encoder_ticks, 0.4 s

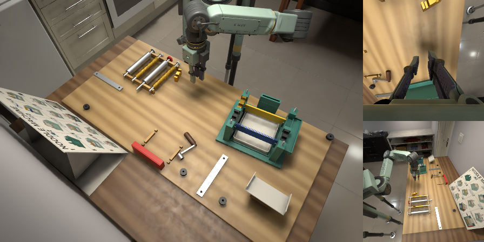R joints -58 108 61 125 59 103 55, 554 -54 130, 1 1 -100, -77 64 0, 22. Torso joints 588. Base. Camera 1195 -12 795, -54 -9 -83, -12 99 -3
1387,3274,2738,3469,2721,3215,2674,22,588,0,0,2048

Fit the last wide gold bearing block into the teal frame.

1474,3250,2722,3576,2703,3181,2936,22,588,0,0,2048
